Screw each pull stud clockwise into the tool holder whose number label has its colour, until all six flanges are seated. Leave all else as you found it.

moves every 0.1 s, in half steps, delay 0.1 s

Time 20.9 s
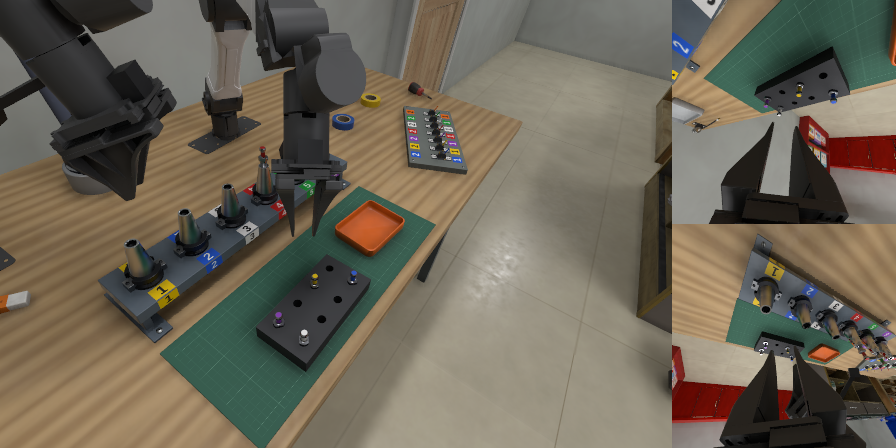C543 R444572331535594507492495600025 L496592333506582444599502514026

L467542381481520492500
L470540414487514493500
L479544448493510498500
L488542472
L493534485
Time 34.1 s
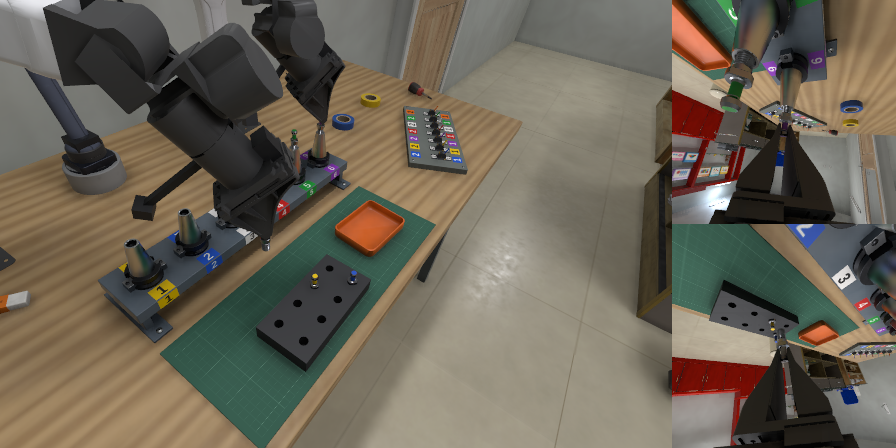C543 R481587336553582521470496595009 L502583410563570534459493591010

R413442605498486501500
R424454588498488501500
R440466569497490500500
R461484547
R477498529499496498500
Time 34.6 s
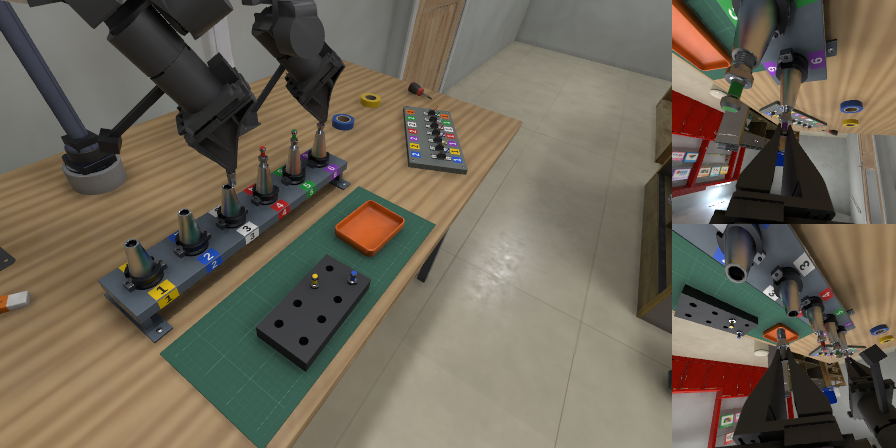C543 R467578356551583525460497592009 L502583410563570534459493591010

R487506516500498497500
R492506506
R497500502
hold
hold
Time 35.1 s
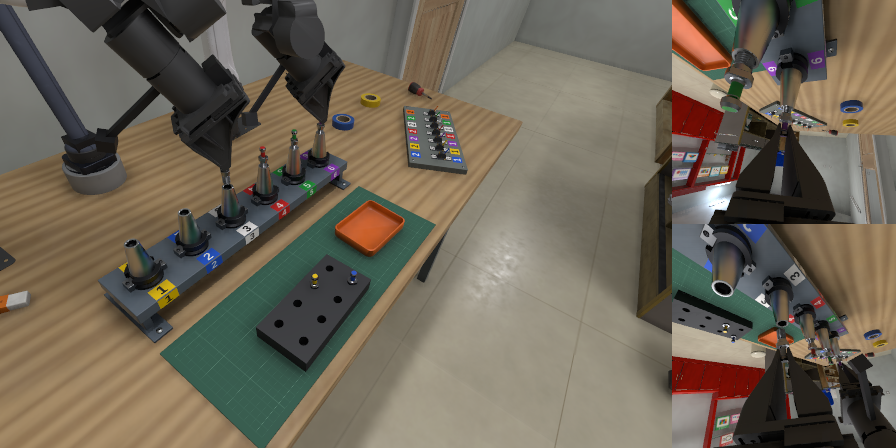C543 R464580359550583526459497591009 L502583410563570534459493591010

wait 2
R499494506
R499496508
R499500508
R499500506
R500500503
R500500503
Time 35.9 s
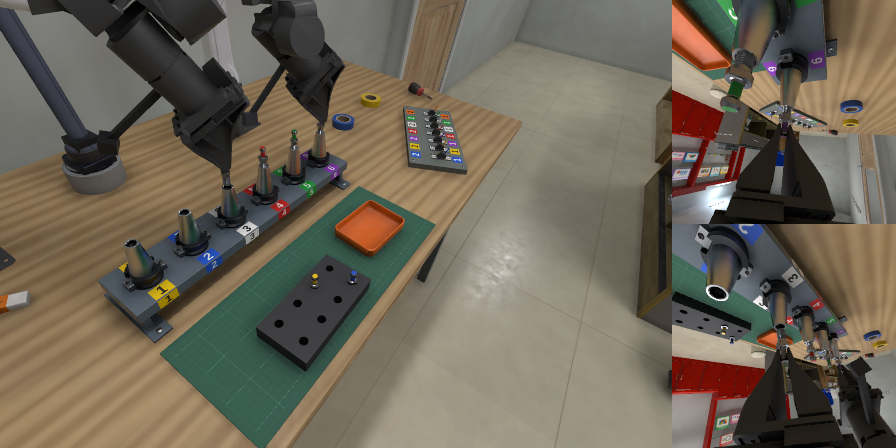C543 R464581359550583526459497591009 L502583410563570534459493591010

R500502503
R500506503
R500508503500502497500
R498510501
R498506501
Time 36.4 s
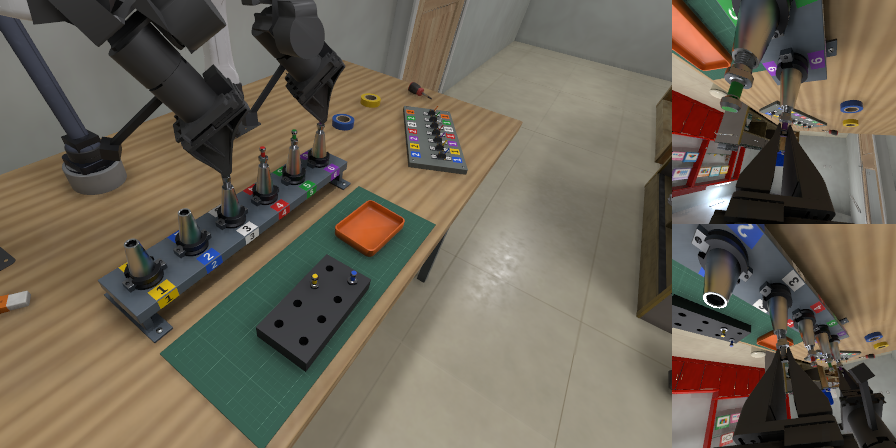C543 R464584359550583525459497591009 L502583410563570534459493591010

hold
hold
R500508503498520501500 L502508499500534503500
R500514500497540502500 L502510499498568507500
R500510500495558504500 L501514494496602511500
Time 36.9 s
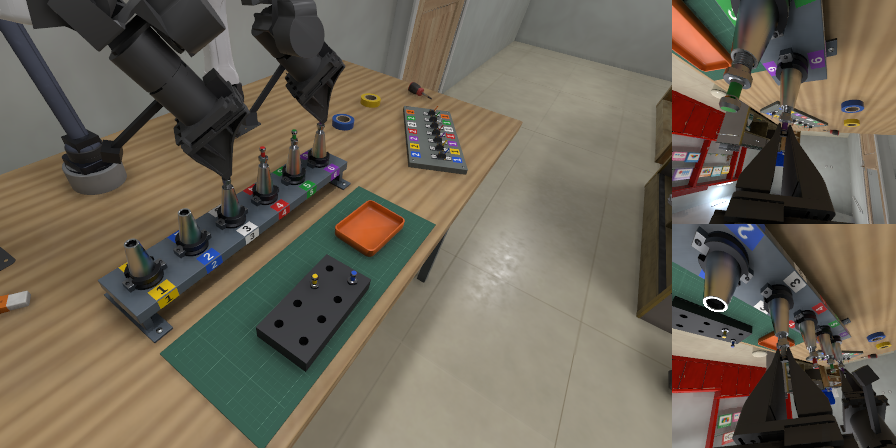C543 R464585359552583522465498593009 L502583410566570528468492594010

R499504498495568504500 L500516490496622511500
R499504498495574504500 L500514487496634511500
R498504497495576504500 L497512487495640509500
R498504497495576504500 L497508487495642509500
R496504498495576504500 L494502487495642509500
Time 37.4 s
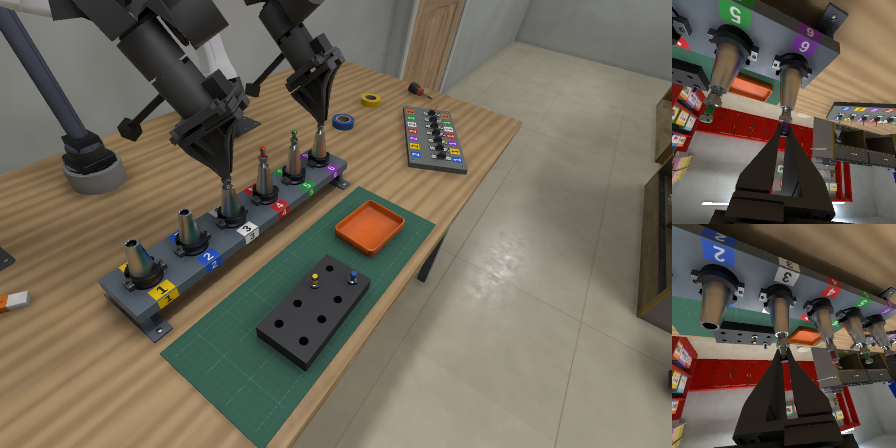C543 R464585358555583496509500600009 L501585408559576474546495589010

R496504498495576504500 L493500488493642508500
R496504498495574504500 L491498492493640511500
R496506498495570504500 L491498495492634509500
R496504498497556502511 L492496496493612508511
R500498497503506500500 L496498498505540503500
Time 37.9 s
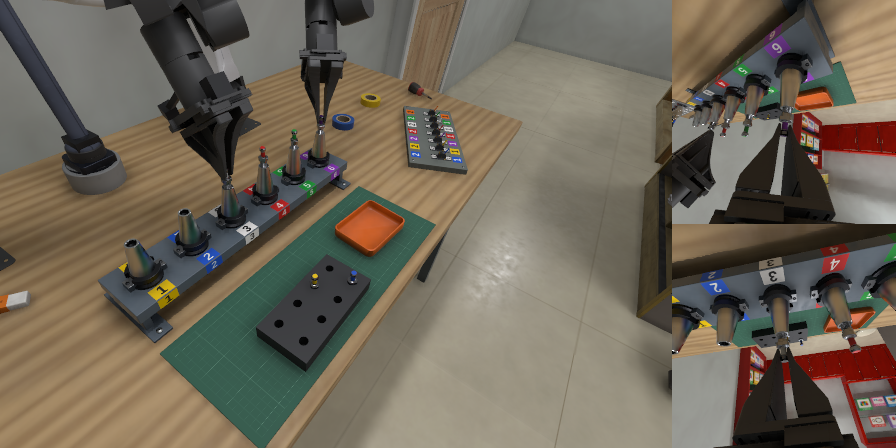C543 R464585357543584466559502581009 L499585407501577436600503505010

R503490498509450498500 L502500499522464498500
R504490502512400496500 L507496502532402495500
R501484502512374496500 L510492503535372493500
R504480502509362493500 L510490503534358498500
R504482505508360491500 L510492503532352502500
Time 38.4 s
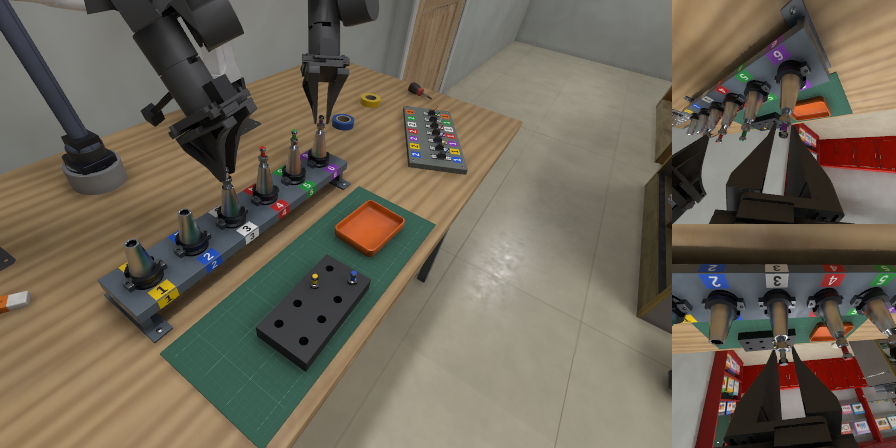C543 R464585358549586487528498596020 L499585407511586450597503526021

R502490506509360493500 L508492504521352501500
R501498507508362494500 L513488500512350493500
R499496506509364493500 L511488501506350488500
R502496506509366493500 L508492501503352485500
R504496505512374493500 L504494502503360485500
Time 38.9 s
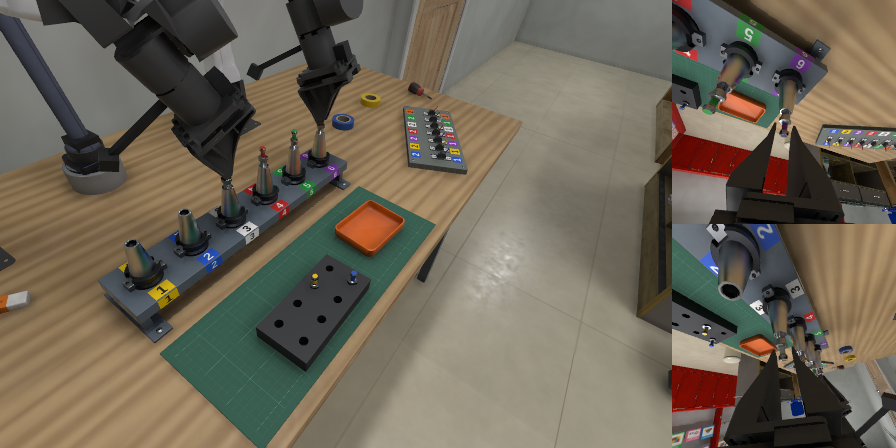C543 R463584359536584541432494573020 L500584409541591498520494598021

R502498506511392494480 L502494503503382488479
R499496506506452495500 L504496505501446494500
R499494508500518497500 L504500505498516501500
R502498503497576500500 L502502499497580505500
R504500499494612502500 L501504494496618508500
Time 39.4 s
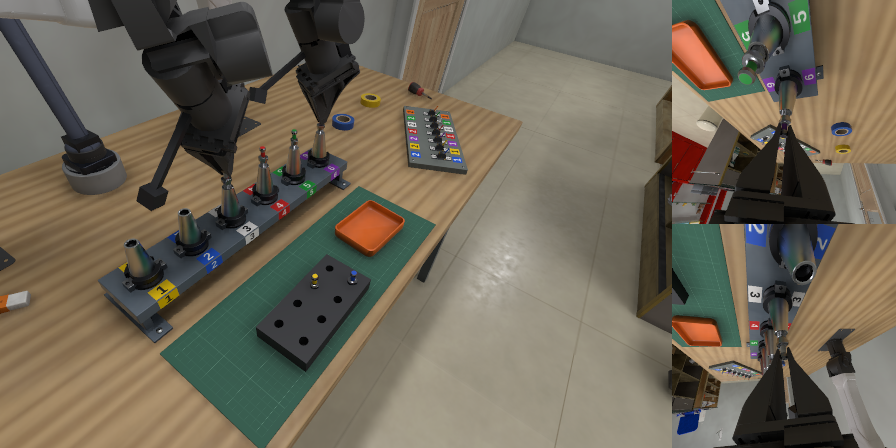C543 R463583360513581557405495530009 L500584410539589523463492593010

R505500496494630502500 L502504493495640509500
R505498496494636502500 L501502492495646509500
R503502495492638503500 L500500490493648511500
R502504493491640505500 L500498490493650511500
R499504493491640505500 L500496490492650509500
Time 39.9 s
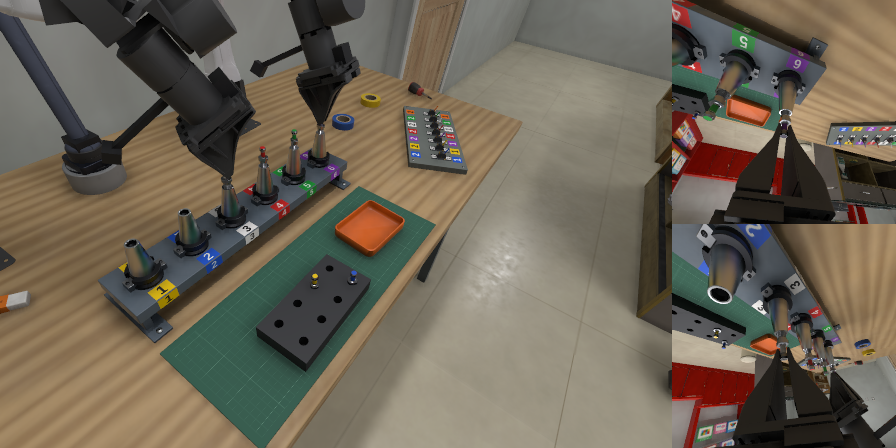C543 R464584359547585525460495591009 L500585409534593485551495586010

R498502494492640503500 L498496491492650509500
R495502494491638505500 L498496494493648511500
R493502495492624503511 L496494495492634509511
R495498497497556500500 L498496494494560505500
R499492498503474498500 L499498493498474497500
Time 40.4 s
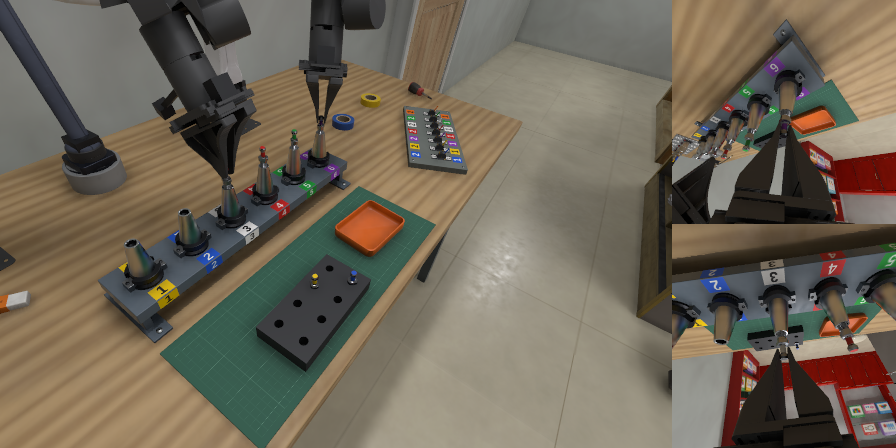C543 R464584357541586471557501582020 L499585408494593464600504494020

R501492502506410495500 L503500495501404492500
R501488504507376492500 L506500498501370489500
R504484502508364488500 L503498498500356487500
R504484502507360487500 L504498499500352487500
R504492505507360489500 L506496501502352486500
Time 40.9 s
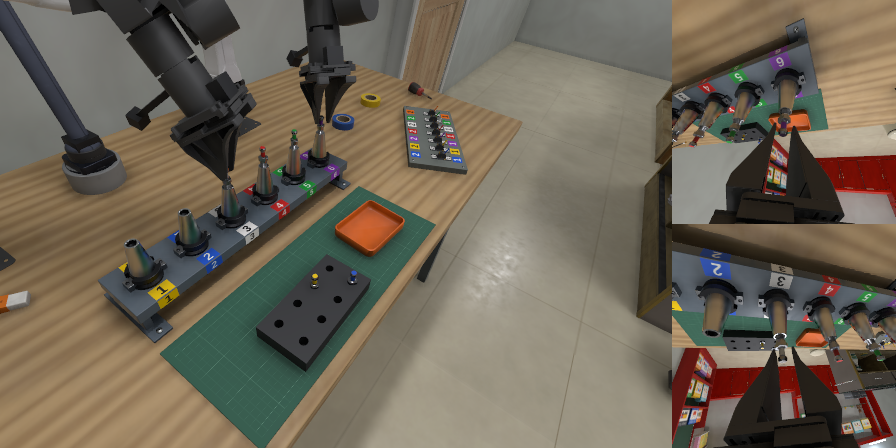C543 R464584358550586499507496600020 L500585408518593469588499548021

R499498506507360492500 L507494502502350486500
R498498507509362493500 L507494505502350483500
R501498507511366494500 L507494505503354485500
R505496506512374493500 L507494502503364485500
R502496506512394493479 L506494501502384486479
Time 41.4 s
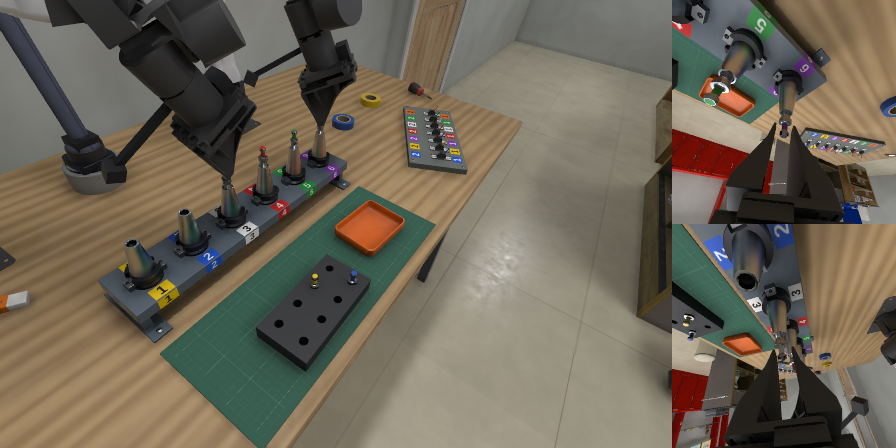C543 R463583360528583548418494558020 L500584409542591508496493600021

R498494504506454495500 L502496503499448493500
R498494504500518497500 L502498503498518501500
R503496500496576501500 L503500498498582507500
R505498496494612502500 L501502494495620509500
R506498495492632503500 L501502492492640509500
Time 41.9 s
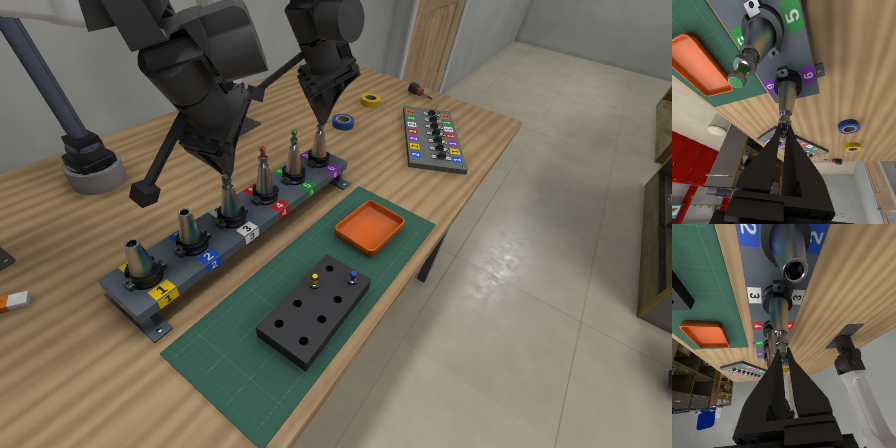C543 R464583360521582554410494543009 L500584410541590516479492597010

R505498493494638502500 L500502490492646509500
R504502492492640503500 L500498490492650509500
R502504493491642505500 L500498490493652511500
R499504493491640505500 L498496491492650509500
R498504494491640505500 L497494492492650509500
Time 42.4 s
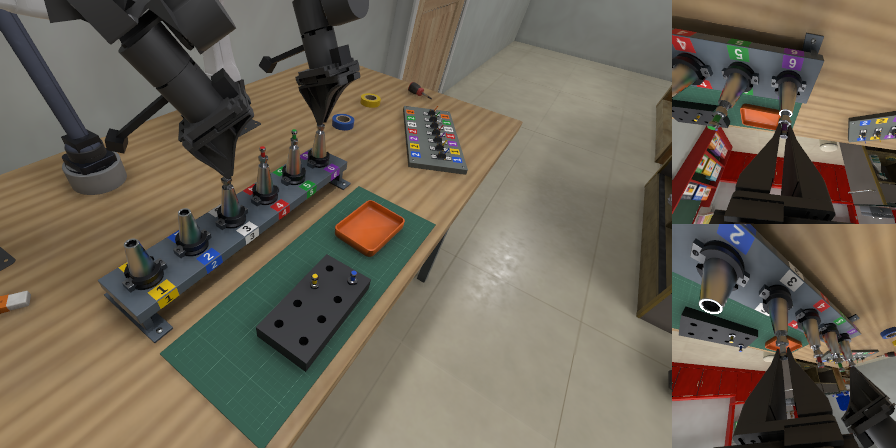C543 R465584359550585514480496598009 L500585409528593477569497572009

R493504495491640505500 L496494495493648511500
R492504496492628503500 L496494495492638509500
R493504498494590502500 L498494497493598508500
R494504502496548501500 L499494496494552505500
hold
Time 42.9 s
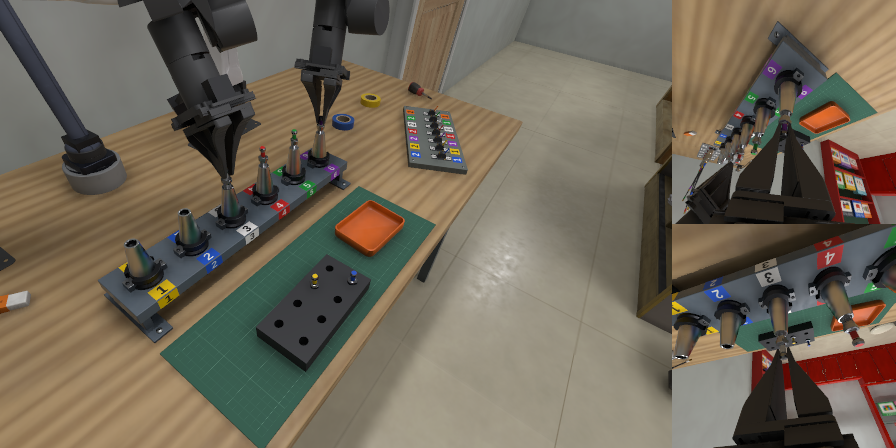C543 R464584357537586465568501573009 L498585408488593465598505478009

R498504504
hold
R498502504498494501511 L503496495496494501511
R500498503502464499500 L502496496498462497500
R502494503505426496500 L501494494501422492500
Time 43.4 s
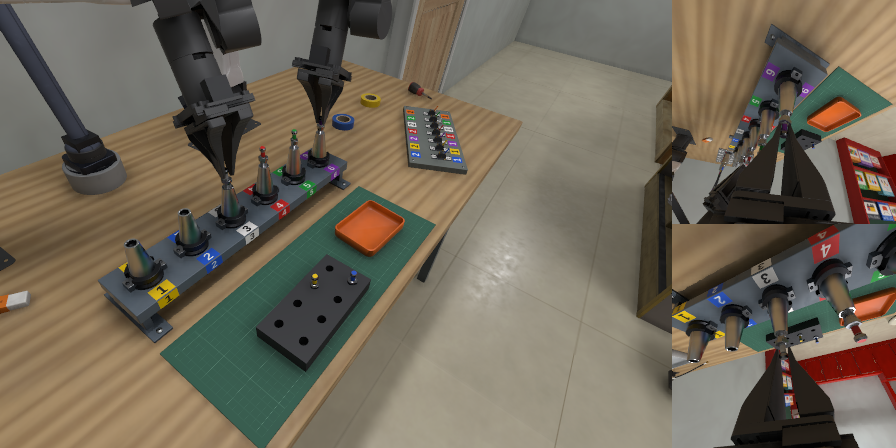C543 R464584357534586462573501568020 L498585408485593466596505471014

R501490504508390494500 L500496497503386488500
R502484503508372491500 L502496499501366489500
R505482503508364488500 L503496498500356487500
R504486505508362488500 L507496499499352486500
R501494507508360491500 L507494499500350484500
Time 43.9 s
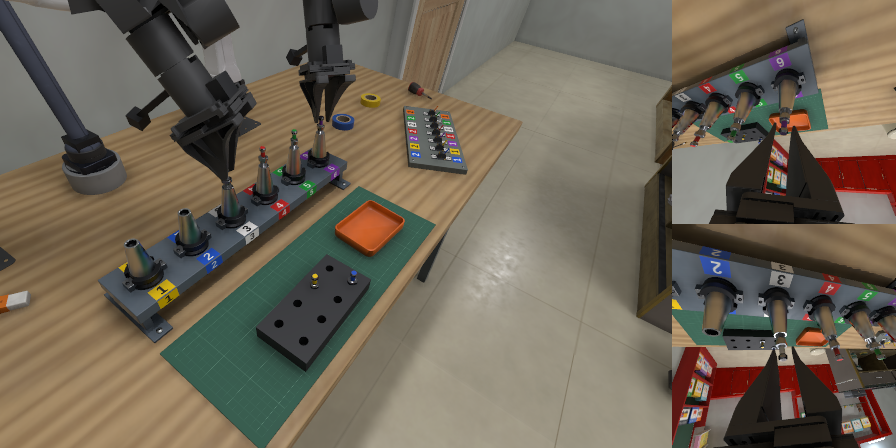C543 R464584358551586499508497600020 L499585408518593469588499548020

R498500507508360494500 L508494501500350484500
R499498506509362493500 L507492502500352484500
R501498504509366493500 L508492504500356484500
R504496505511374491500 L507492502502364486500
R501496504512394493480 L506494501502384486480
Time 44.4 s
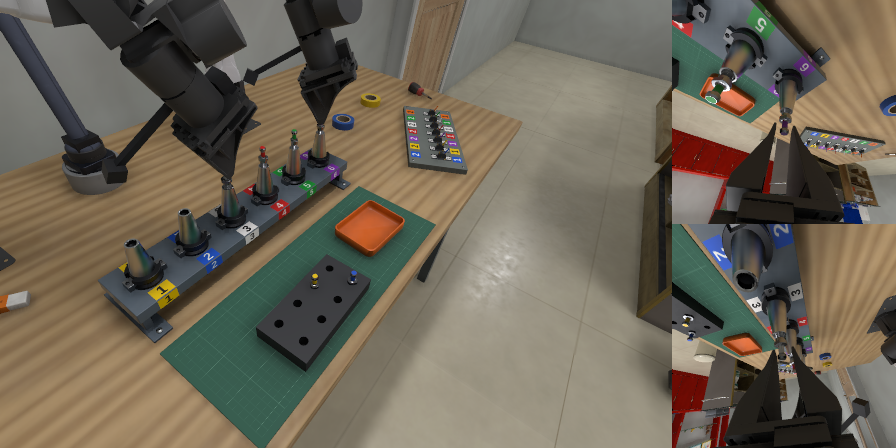C543 R464583360528583548419494558020 L500584409542591508497493600020

R499494506506452495500 L502498503502448493500
R498494504500518497500 L502502503500518500500
R502496499496576501500 L503504498498580507500
R505498496494612502500 L501506494495618509500
R505500496492630503500 L501506492495638509500
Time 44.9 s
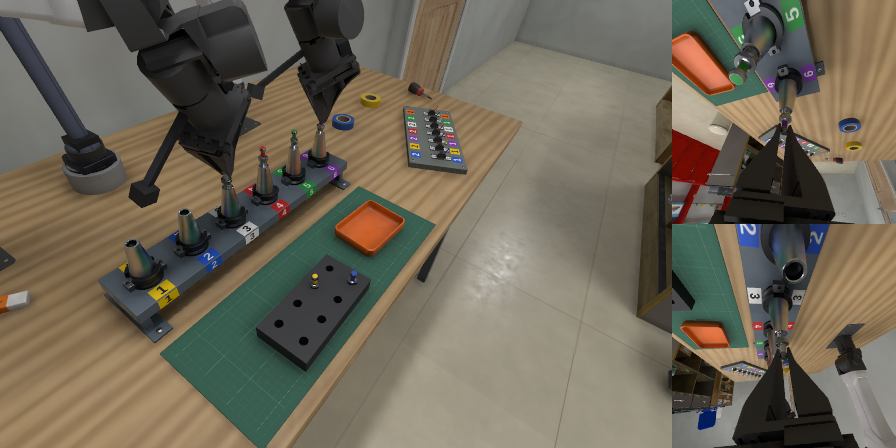C543 R463583360517581556407495536009 L501583410540589520470492595010

R503500495494638502500 L498504491495648509500
R502502493492640503500 L498502491495650509500
R501506492491640505500 L498502491494650512500
R498506491491640505500 L497500492493652511500
R497504492491640505500 L495498494493650511500
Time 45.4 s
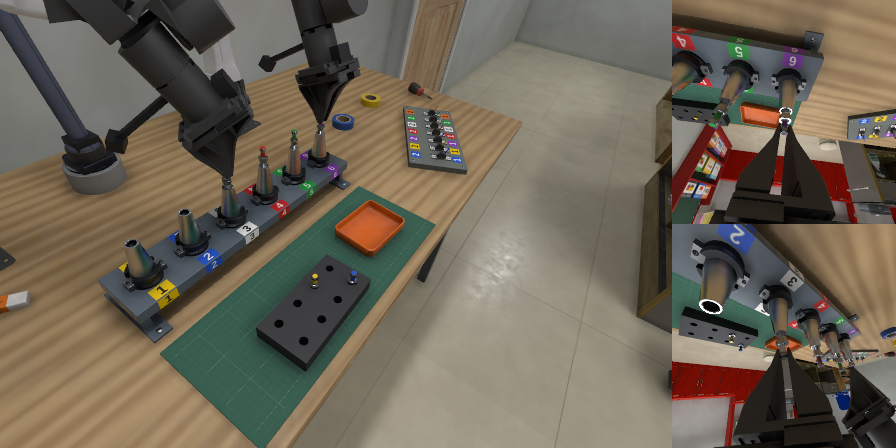C543 R465584359551585514480496598009 L500584409529593477569497572010

R492502493492638506500 L495498497494648512500
R492502493492624503511 L495498497495632509511
R495498497498554501500 L495500497498558504500
R499494498503474498500 L496502495500474497500
R501492502506408495500 L502500496501406492500
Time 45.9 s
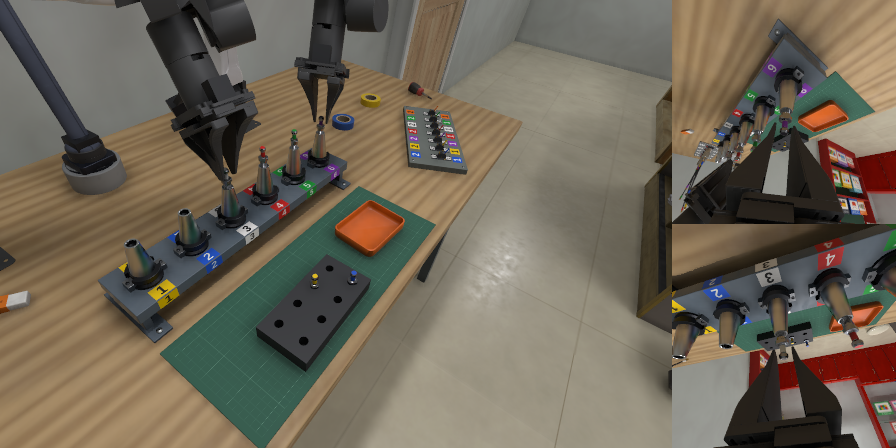C543 R464585357539586467564500577020 L498585408491593464599503485021

R501490504507376492500 L504500499501370489500
R502486503507364489500 L504496499500356487500
R502488503507362489500 L506496501499352486500
R501492507508360491500 L507494502500350484500
R498496507509360493500 L507494502502350486500
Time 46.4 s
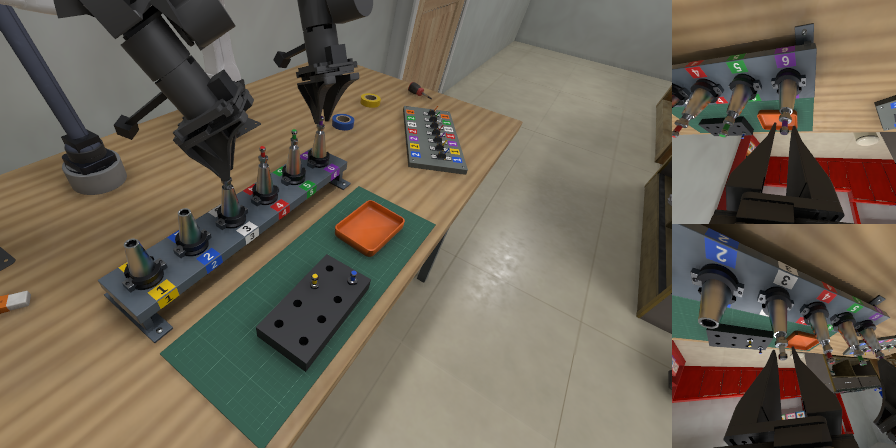C543 R464584358550586510487496599020 L500585408526593474575497566021

R499496506511362491500 L507492502500350484500
R502494506511366491500 L507492502502354486500
R505496506511374491500 L508492501503364485500
R502496506509394493479 L507494502502386486479
R498496504506452495500 L504498502501448492500
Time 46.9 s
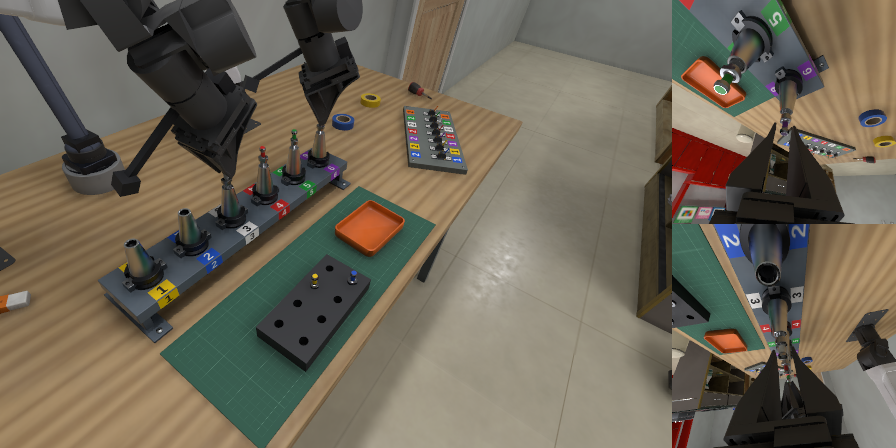C543 R464583360515582556406494533020 L500584409540589521467493594021

R498494504500518497500 L502500503497518500500
R500496500497576502500 L503502498498582507500
R505498496494612502500 L501504494496620508500
R505498493494630502500 L501504492495638509500
R504500492494638502500 L499502493495646509500
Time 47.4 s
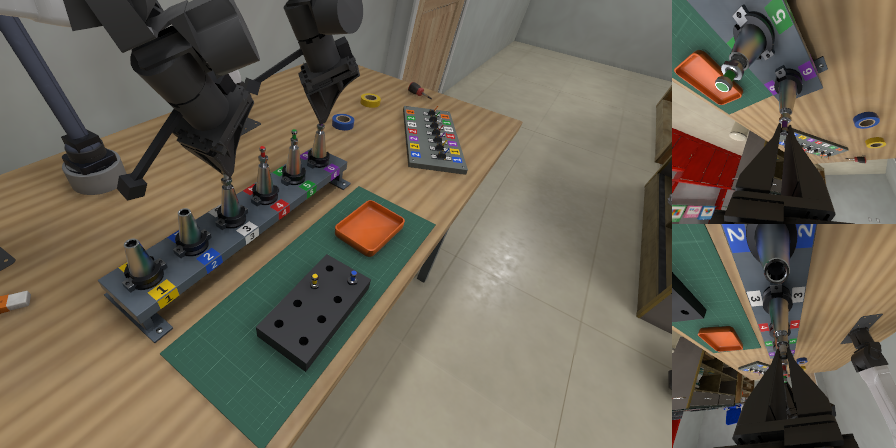C543 R464583360525582551415494552009 L501584410542590511489493599010

R504502492492640503500 L498500491495650509500
R501506492492640506500 L498498491493650511500
R498506491491640505500 L497498492493650511500
R497504492491642505500 L495498494493652511500
R494502492492640506500 L495496497493650511500
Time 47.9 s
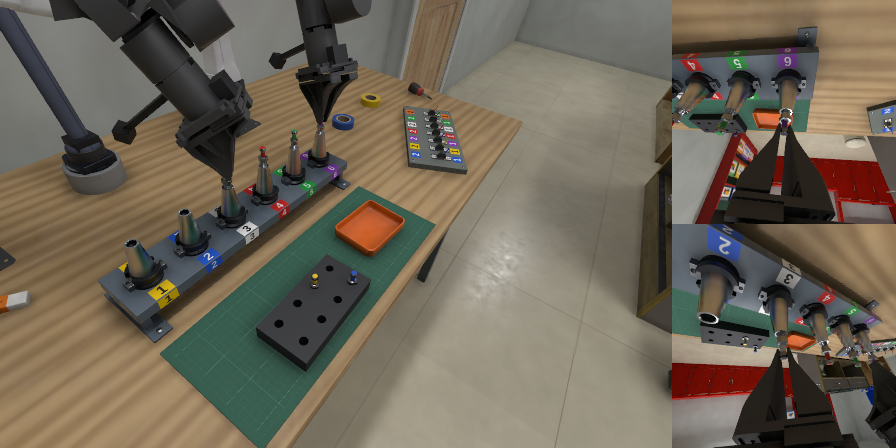C543 R465585359552585503500497600009 L500585408521593471583498555010

R492502493492624503511 L495496497495634509511
R495498497498554501500 L496498495497560505500
R499494498503474498500 L498500494500474497500
R501492502506410495500 L502500496501404492500
R501490504507378492500 L504500499501370489500
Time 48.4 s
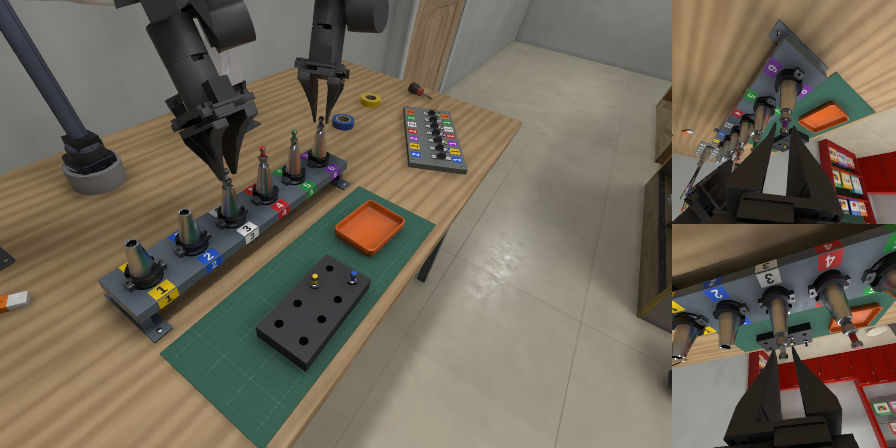C543 R465585357541586471558500581020 L499585408493593464600504492021

R502486503507364489500 L504498499500356487500
R504486505507360487500 L506496501499350486500
R502492506507360489500 L506496501500350484500
R499496506509360493500 L507494502502350486500
R498496504509362493500 L507494502500352484500
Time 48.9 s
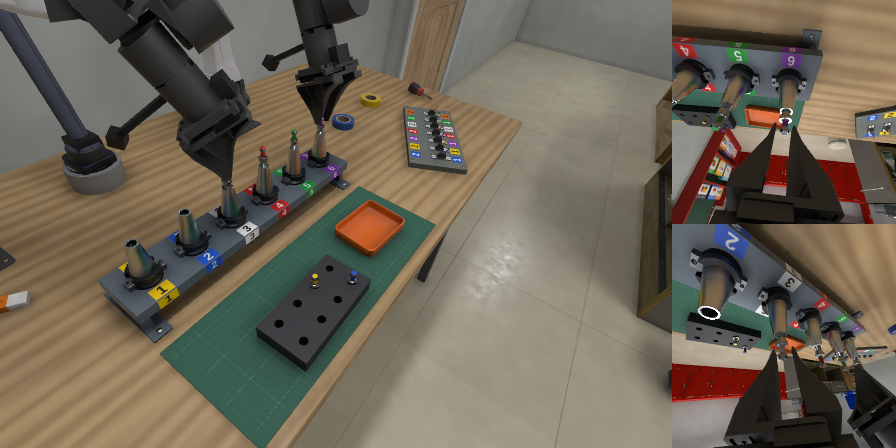C543 R464584359546585527457495590020 L500585408536592486549495587021

R499496506511366491500 L508492504502356486500
R503496508511376491500 L508492501503366485500
R502496506511396494479 L507494502502386486480
R499494506505454496500 L504498502501448492500
R499492506500518497500 L503500500497518500500
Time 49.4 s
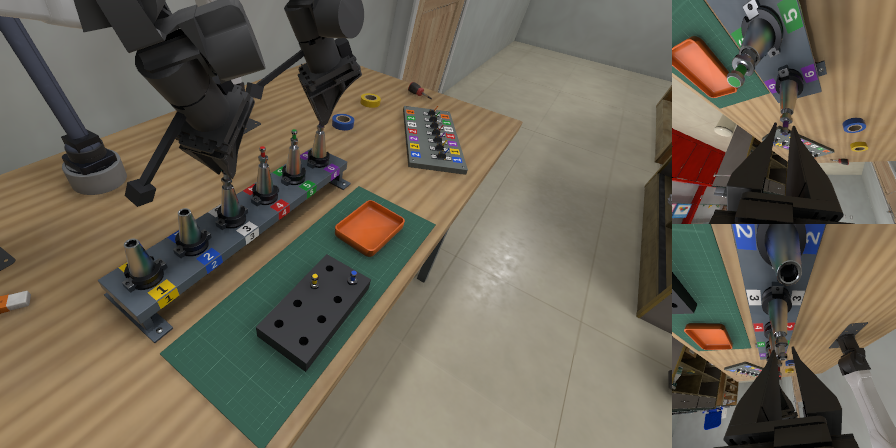C543 R463583360511581557404495526012 L501584410539589524460493591010

R501496502496576501500 L503502498498582507500
R503498498494612502500 L501504494496620508500
R505498496494630502500 L501504492495640509500
R503498495494636502500 L500504490495646509500
R505502493492640503500 L500500490494650512500
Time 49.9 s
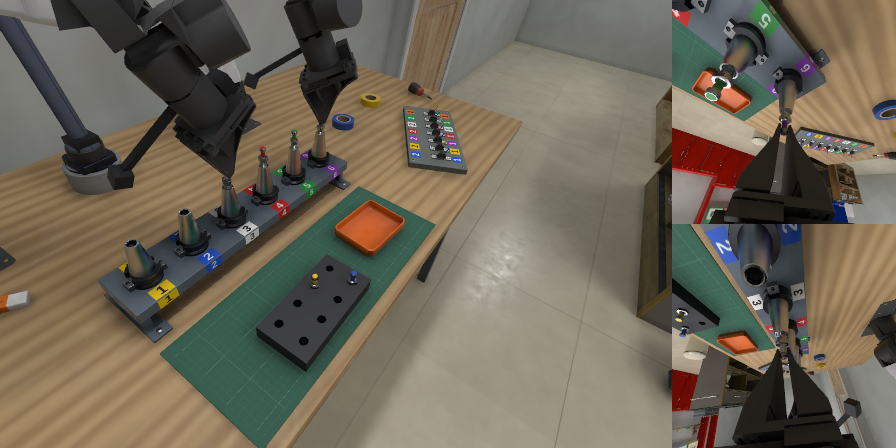C543 R464584360534583544426494568009 L501584409542591502510493599010

R502504493491640505500 L498498491494650512500
R499504493492642503500 L497498492493650511500
R497502492492642503500 L498496494493650511500
R495502494491640505500 L496496495493650511500
R493502495491628505500 L496496498493638511500
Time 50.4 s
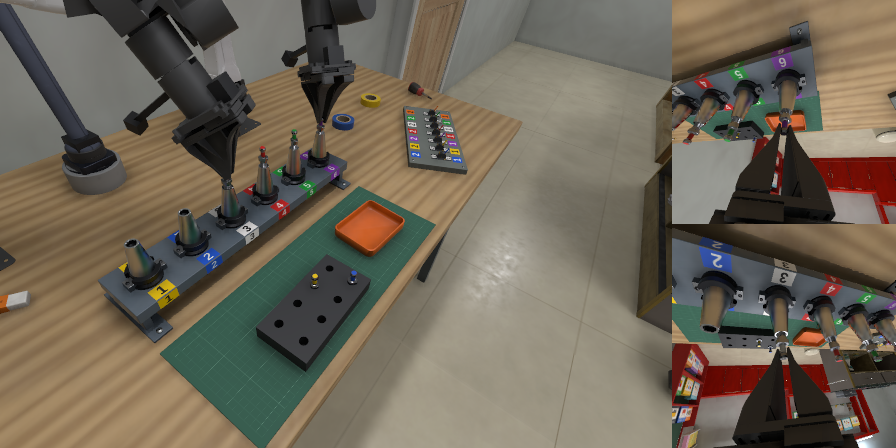C543 R465585358550586490522498598009 L499585408512593466594500535010

R493502498494590502500 L497496500493596508500
L500496497495550504500
R497502502497516500500
L503498498
hold
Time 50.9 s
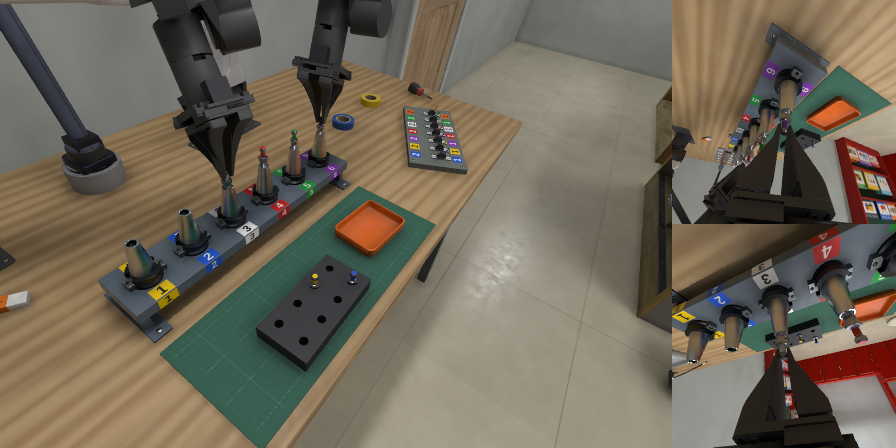C543 R464585357534586462573501568009 L498585408485593466596505471010

R498502504498494501511 L503498498498496501511
R501498502502464499500 L502498496500462497500
R502494503505426496500 L502498496501422492500
R501490504508390494500 L503498498503386488500
R501486504509372493500 L502498499500366487500
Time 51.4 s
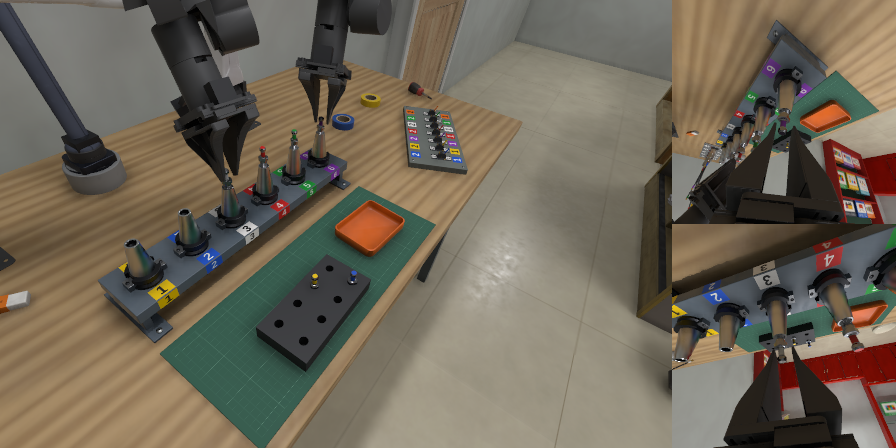C543 R465585357540586469560501580020 L499585408493593464599504490021

R504486502507362489500 L503498498499354486500
R502488503507360489500 L504498499499352486500
R501494504508360491500 L507496499500350487500
R499496506509360493500 L508492501502350486500
R499496506511362491500 L510492503500350484500
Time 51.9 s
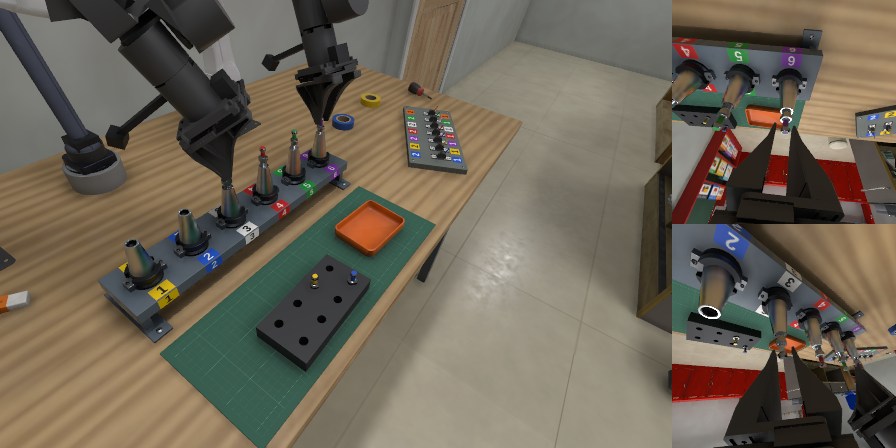C543 R464584359547585522467495594020 L500584408533593481559496581021

R499496506511366491500 L508492501502354483500
R502496506511376491500 L508492501503364485500
R501498504509396493479 L506494501503386488480
R499496506506452495500 L504498502499450493500
R499496506500518497500 L502500503497520500500
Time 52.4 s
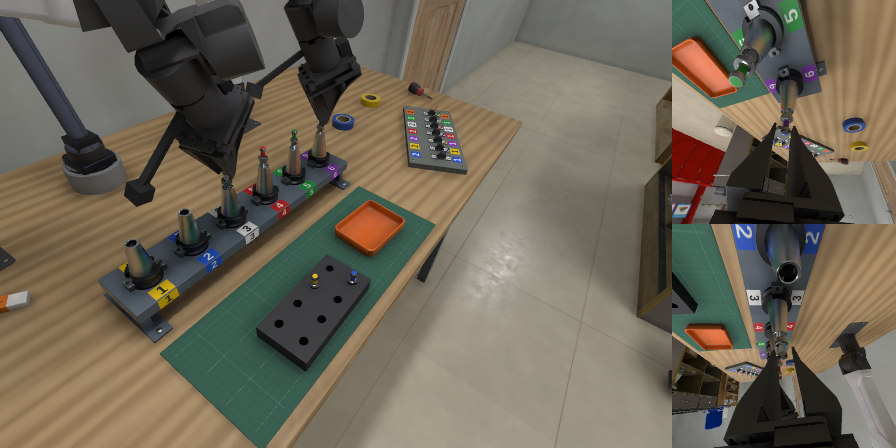C543 R463583360511581557404495526014 L501583409539589524460493591019

R501498502497576502500 L503504498497582505500
R503500498494612502500 L502504493495618509500
R505502496492630503500 L501504492495638509500
R505502493494638502500 L500504490495648509500
R505504493492638503500 L500502490495650509500
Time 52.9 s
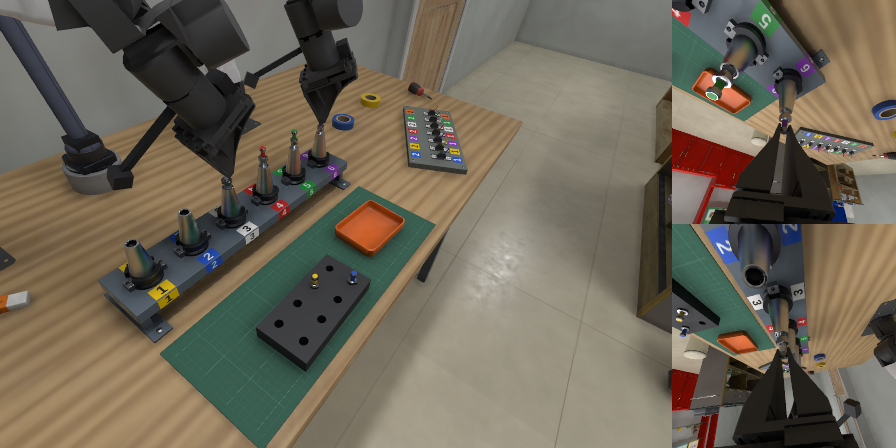C543 R464584360535583544427495568009 L500584409541591502510493599010

R504506492492640506500 L498500491493650511500
R501506492491640505500 L498498494493650511500
R499506493491640505500 L496498495493648511500
R497504492491640505500 L495496497494648512500
R495504494492624503511 L496496498495634509511
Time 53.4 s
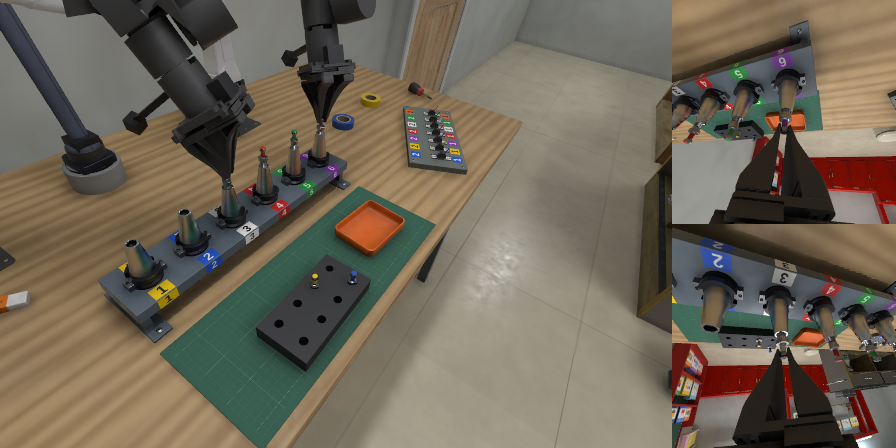C543 R465585358550586491521498598009 L499585408513593466594500535010

R496500495497554500500 L495498497497560502500
R498494497503476498500 L496500495499476496500
R501492502506410495500 L502500496499406493500
R501490504507376492500 L504500499501370489500
R504486502507364489500 L504498499500356487500
